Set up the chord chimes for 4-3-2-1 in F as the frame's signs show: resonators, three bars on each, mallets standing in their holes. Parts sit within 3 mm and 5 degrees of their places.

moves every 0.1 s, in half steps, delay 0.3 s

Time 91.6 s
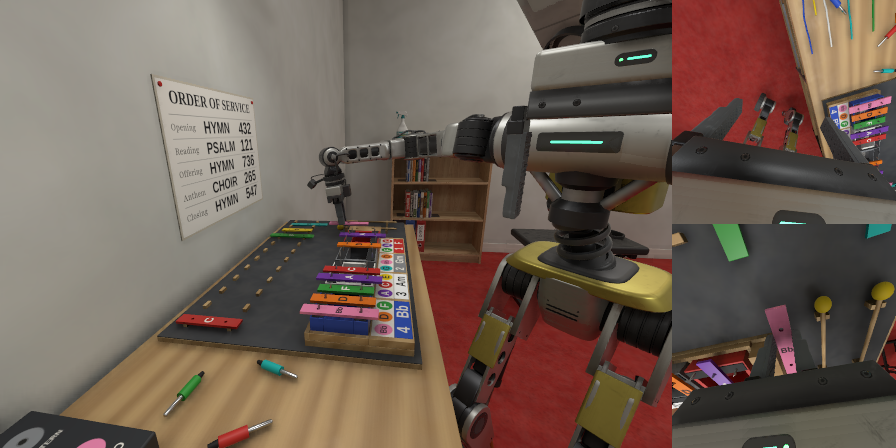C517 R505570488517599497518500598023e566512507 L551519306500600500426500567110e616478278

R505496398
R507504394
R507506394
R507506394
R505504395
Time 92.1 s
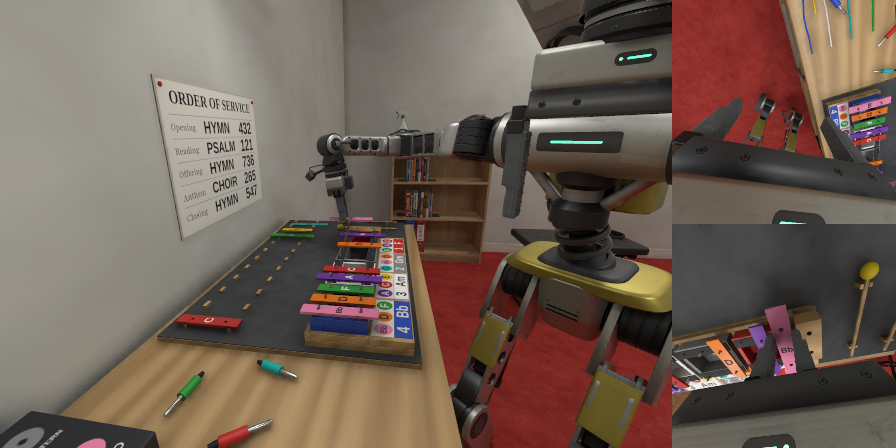C517 R506562465517598497518500598023e559512505 L551519306500600500426500567110e616478278

R505504398
R504506404
R504510424
R503512448
R502506473
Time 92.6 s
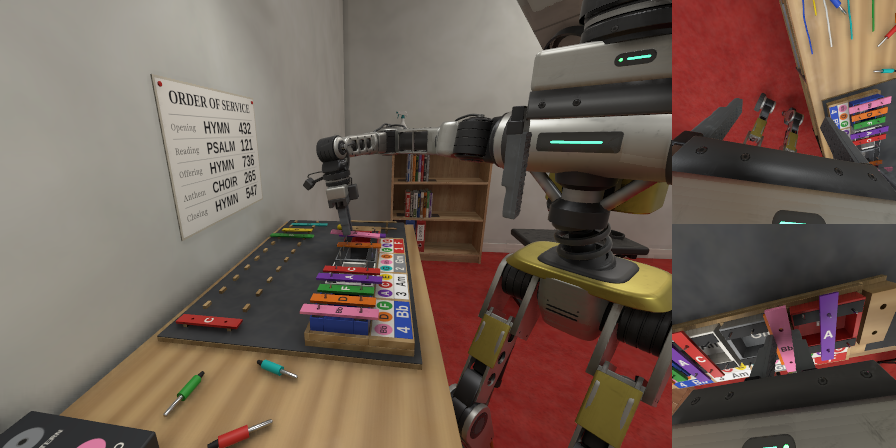C517 R507564439517598497518500598023e543507497 L551519306500600500426500567110e616478278

hold
hold
hold
R498500501
hold
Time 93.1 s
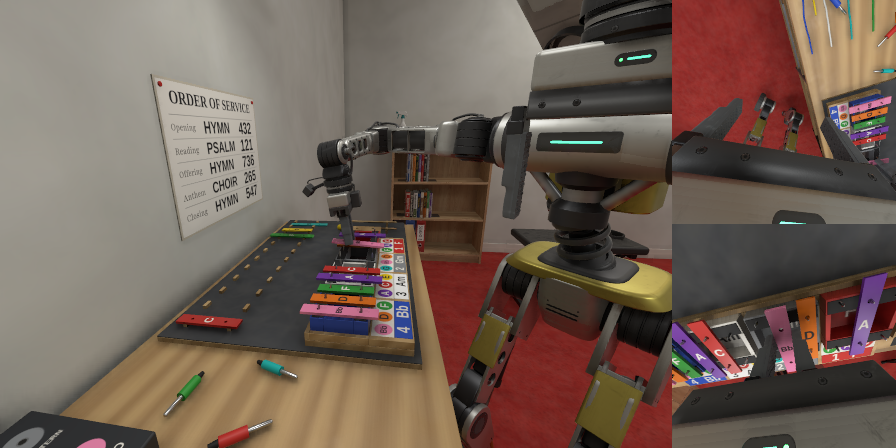C517 R508566426517598497518500598023e534505490 L551519306500600500426500567110e616478278

R500504500499502496500
R500508500500502490500
R500512500499500488500
R500516500
R500518500
R500518500
